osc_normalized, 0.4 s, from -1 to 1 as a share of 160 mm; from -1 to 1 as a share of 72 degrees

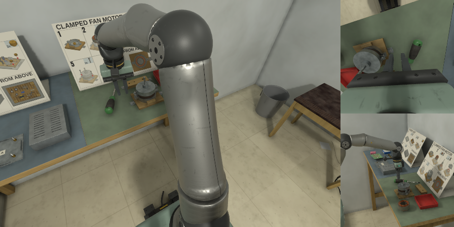R 566 25 90, 0 0 -100, 16 99 0, 20. Base. Camera 2 112 540, 59 -33 -74, -48 -88 0

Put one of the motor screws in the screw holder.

[0.013, -0.100, 0.053, 0.011, 0.018, -0.640, 0.63, 0.000, 0.000, 0.000]
